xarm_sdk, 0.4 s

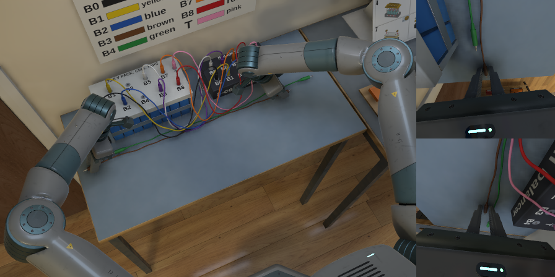R 685 -261 18, -1 -50 -86, 100 -1 0, 19. L 688 373 16, -3 34 -94, -100 -9 0, 19. Base. Camera 120 213 1101, 42 -16 -89, -40 -92 -3
right.set_servo_cartesian([685.0, -261.2, 18.3, -179.8, 30.2, 89.3])
right.set_gripper_position(127)
left.set_servo_cartesian([687.5, 372.8, 16.3, -180.0, 20.2, -84.7])
left.set_gripper_position(127)
base.move(0.0, 0.0, 0.0)

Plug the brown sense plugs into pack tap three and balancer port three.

right.set_servo_cartesian([684.9, -260.8, 17.0, -179.8, 30.2, 89.8])
right.set_gripper_position(1)
left.set_servo_cartesian([687.8, 372.8, 15.7, -179.9, 20.1, -84.7])
left.set_gripper_position(1)
